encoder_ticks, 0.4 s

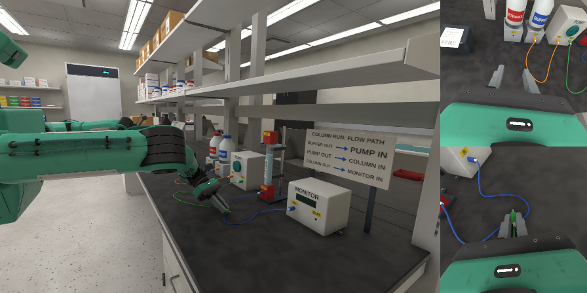R joints 94 17 -115 82 -126 99 129, 716 -197 931, 40 -69 -60, -87 -50 0, 12. L joints 62 82 -57 124 -126 49 44, 608 397 1093, 84 -12 -54, -15 -99 0, 43. Torso joints 627. Base. Camera 358 -808 1293, 47 86 -18, 88 -48 2
3114,2241,737,2986,619,3178,3515,12,2752,2986,1404,3458,610,2609,2549,43,627,0,0,2048

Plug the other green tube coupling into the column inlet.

3195,2277,737,3039,601,3103,3397,0,2752,2986,1404,3458,610,2609,2550,43,628,0,0,2048
